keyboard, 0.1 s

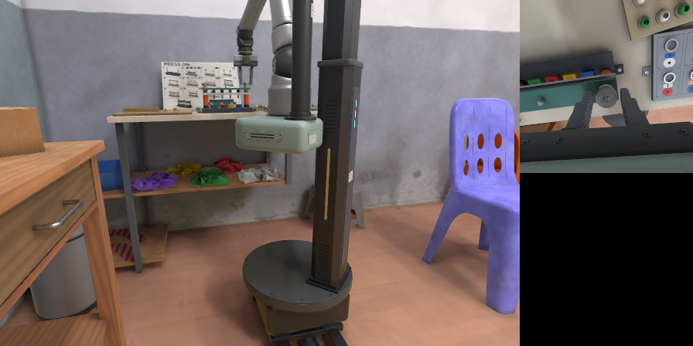R -66 -65 1461, 0 100 1, 98 0 17, 37. Base. Camera 876, 0 26 97, 100 1 0

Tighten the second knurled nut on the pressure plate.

-
